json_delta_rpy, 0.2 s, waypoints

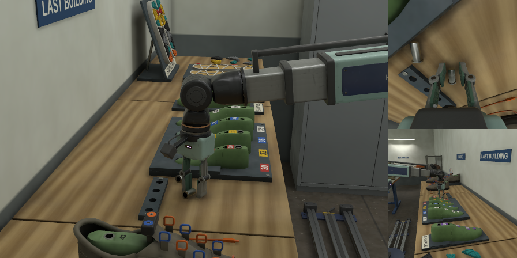R 630 44 15, 0 1 -100, -86 50 0, 28. Camera 547 1041 517, 8 -94 -34, -100 -9 2

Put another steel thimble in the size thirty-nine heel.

{"arm": {"position": {"x": 0.4, "y": 1.0, "z": -0.6}, "rotation": {"roll": 0.1, "pitch": 0.0, "yaw": 0.0}}}
